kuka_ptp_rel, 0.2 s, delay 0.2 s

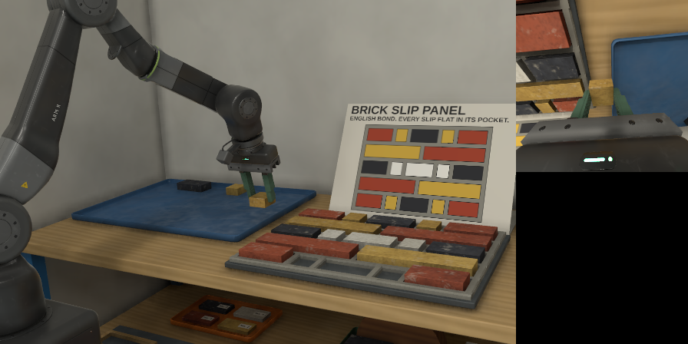R joints 21 37 81 9 46 -26, 579 -244 98, 30 0 -96, 1 100 0, 41. Torso joints 429. Base. Camera -540 -918 440, 83 51 -22, 51 -86 -6

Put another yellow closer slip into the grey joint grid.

PTP_REL {A1 5.59, A2 -0.52, A3 0.46, A4 1.78, A5 1.03, A6 -6.54}
GRIP(0.8)
